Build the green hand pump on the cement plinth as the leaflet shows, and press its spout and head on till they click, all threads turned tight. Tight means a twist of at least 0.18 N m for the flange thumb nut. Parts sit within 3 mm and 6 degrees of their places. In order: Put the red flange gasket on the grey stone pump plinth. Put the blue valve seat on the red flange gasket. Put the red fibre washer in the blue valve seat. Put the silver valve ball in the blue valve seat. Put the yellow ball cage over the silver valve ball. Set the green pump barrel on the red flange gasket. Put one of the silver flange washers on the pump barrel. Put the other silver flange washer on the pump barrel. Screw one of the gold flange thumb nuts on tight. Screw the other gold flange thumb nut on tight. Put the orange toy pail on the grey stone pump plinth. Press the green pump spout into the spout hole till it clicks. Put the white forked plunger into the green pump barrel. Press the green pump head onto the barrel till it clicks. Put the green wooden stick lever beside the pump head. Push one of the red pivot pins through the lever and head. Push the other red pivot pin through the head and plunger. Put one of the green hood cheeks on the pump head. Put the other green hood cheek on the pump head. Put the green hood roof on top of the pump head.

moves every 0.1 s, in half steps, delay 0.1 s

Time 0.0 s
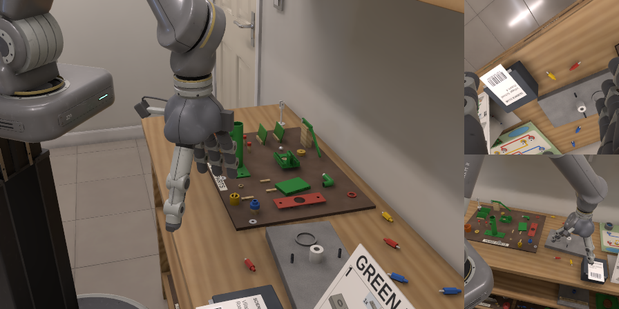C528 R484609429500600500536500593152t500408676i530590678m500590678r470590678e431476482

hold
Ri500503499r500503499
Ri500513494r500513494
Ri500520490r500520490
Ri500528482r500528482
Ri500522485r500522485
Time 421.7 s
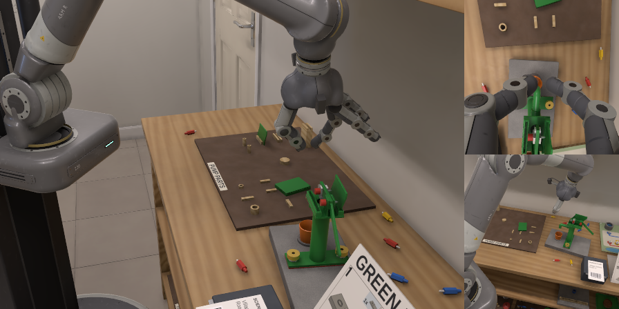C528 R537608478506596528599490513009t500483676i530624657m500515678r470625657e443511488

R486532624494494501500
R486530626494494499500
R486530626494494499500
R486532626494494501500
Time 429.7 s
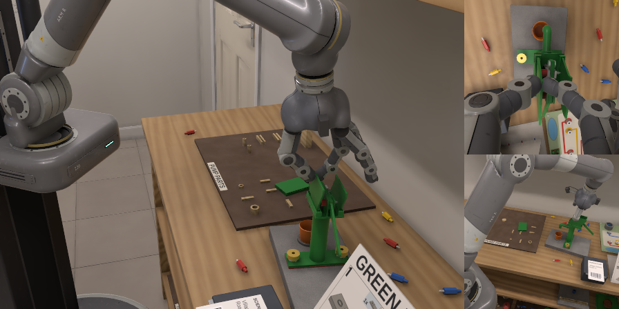C528 R537609443511598517599488507000t500488675i530594676m500509677r470594676e448516480

R500510500
R500510500
hold
hold
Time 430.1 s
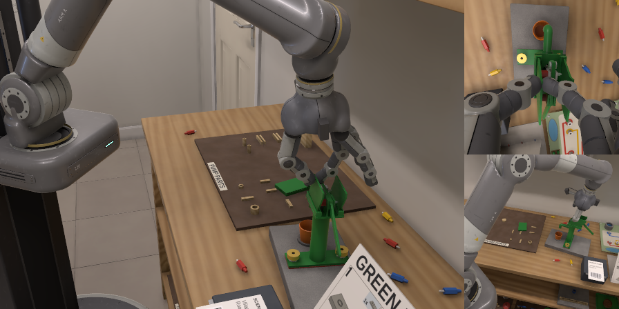C528 R537611443510598517599488507000t500488675i530594676m500509677r470594676e448516480

hold
Rt500506498m500490496
Rt500502499m500496499
Rt500499500m500501500
Rt500498500m500502500
Rt500497500m500503500
Rt500497500
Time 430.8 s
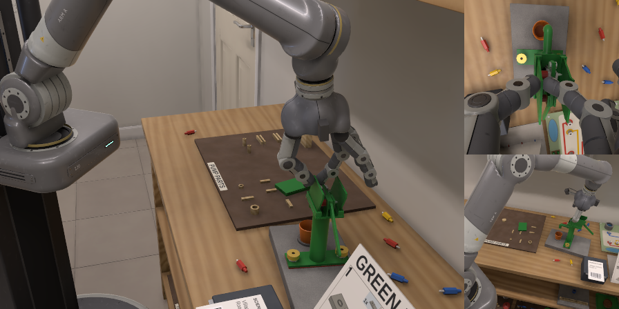C528 R537611443510598516599488507002t500486675i530594676m500512678r470594676e448516480

Ri500504498m500503500r500504498
Ri500516492r500515492
Rt500499500i500520489m500502500r500520489
Rt500499500i500517490m500502500r500517490
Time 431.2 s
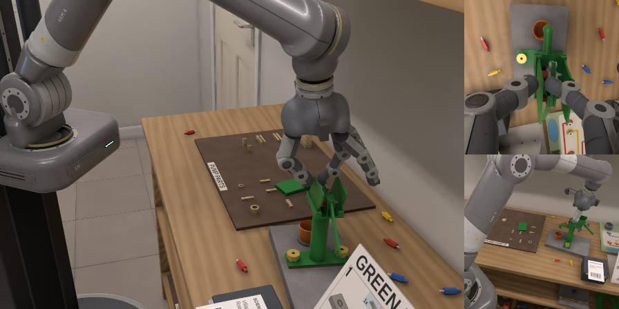C528 R537611443510598516599488507007t500484676i530607670m500514678r470606670e448516480

R500496498i500516489r500514491
R497480497r500511491
R494460493t500499500i500508493r500509493
R495452495i500503497r500506495
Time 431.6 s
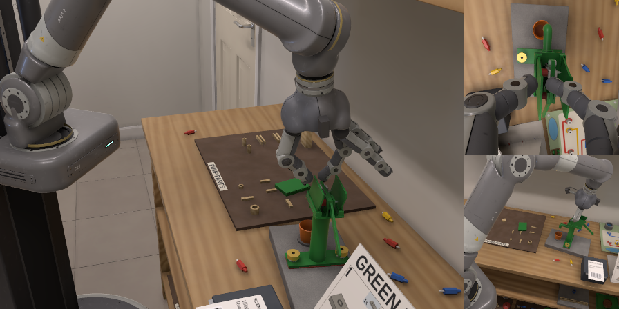C528 R537606442511598516599488507009t500483676i530622659m500515678r470621660e447515480

R499456496i500502498
R502468500
R500476502i500501499
R500486502
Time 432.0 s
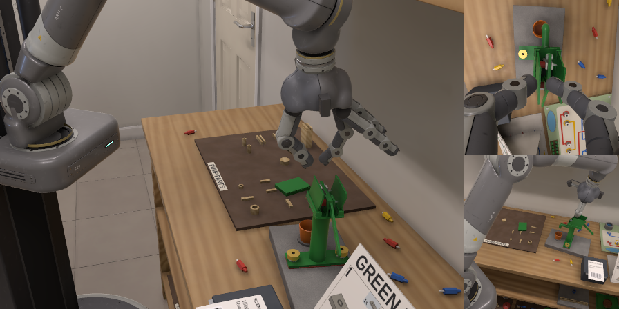C528 R537599442510598516599488507010t500482676i530624657m500516678r470625657e446514480

hold
hold
hold
R498500500
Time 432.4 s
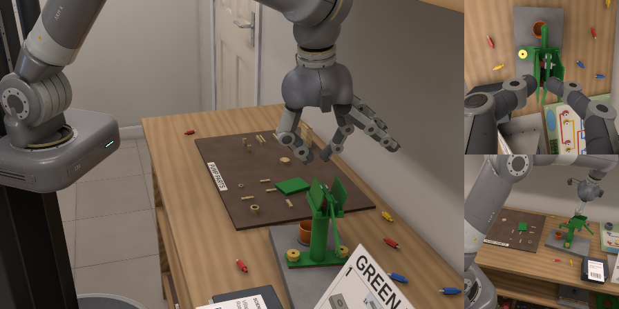C528 R537598442510598516599488507010t500482676i530624657m500516678r470625657e446515480

Rt500489505m500511504
Rt500469508m500535507
Rt500440505m500559504
Rt500439498m500563496
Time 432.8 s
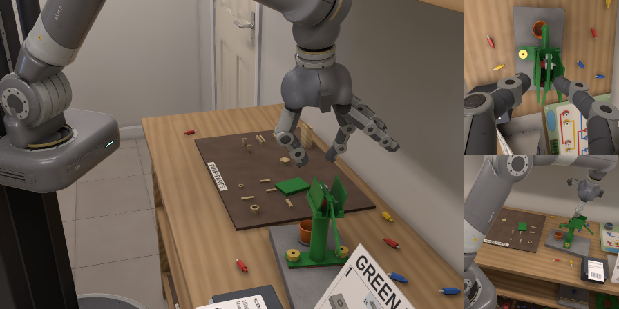C528 R537598442510598516599488507065t500458683i530624657m500546685r470625657e446514480

Rt500449493m500545493
Rt500472492
Rt500486495
hold
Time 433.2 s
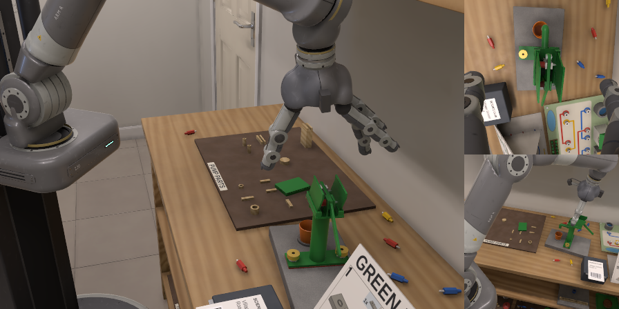C528 R537598442510598516599488507152t500410677i530624657m500590679r470625657e446514480

R500500502t500501499m500497500
R500500510t500510499m500488499
R500500520t500510499
R502508530t500510499m500490499
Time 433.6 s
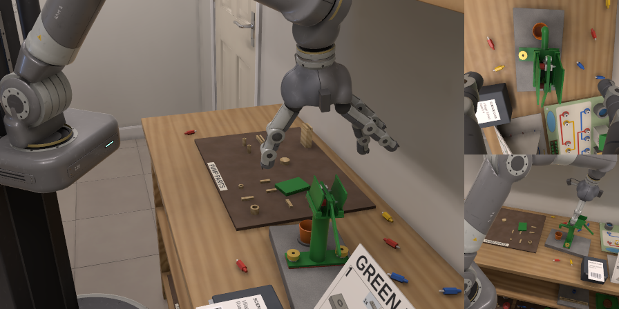C528 R537598444510598517599488507139t500417677i530624657m500579678r470625657e445514481

R504520538t500508499m500489499
R504528548t500508500m500488500
R506534556t500507500m500487500
R505538562500506502500t500507500m500487501
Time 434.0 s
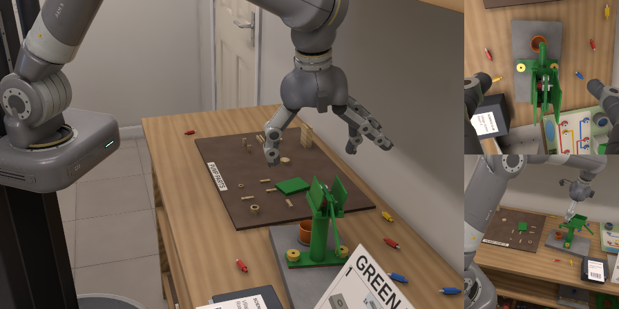C528 R538604454510598516599488507118t500426676i530624657m500567678r470625657e445512485

R507542568499514504500t500507499m500487500
R508546572499522504500t500507499m500488500
R508548574499528506500t500508500m500488500
R508548574499530506500t500509500m500488495
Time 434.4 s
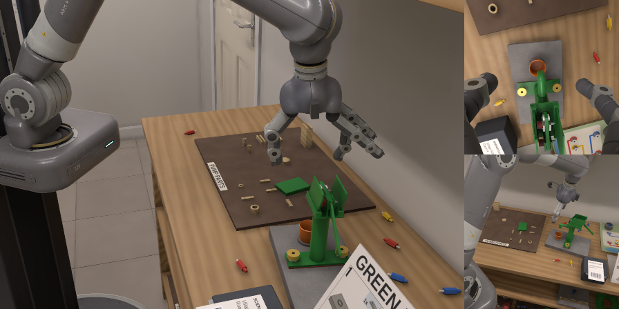C528 R539614470509599515599492492096t500433676i530624657m500552678r470625657e446512492

R508548576497530507500t500510500m500488491
R506546576497530507500t500510500m500494495e516508546
R508546576497530507500t500510500m500497495
R508548574497530505500t500510500
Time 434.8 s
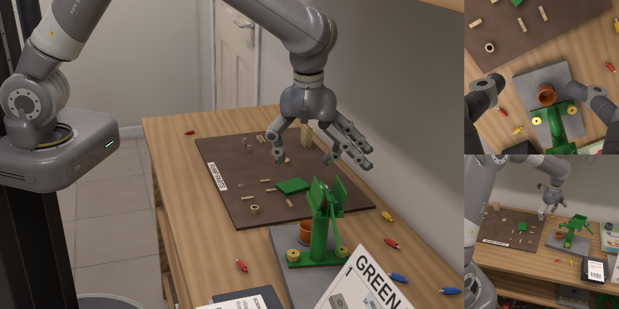C528 R541624486506599511595497469074t500444676i530624657m500541671r470625657e450514501

R508548574499530504500t500511495
R506546574499530504500t500510492
R508548574497530505500t500505500i500498502m500493498r500498501
R508548576497530505500t500501499i500501500m500500499r500500499
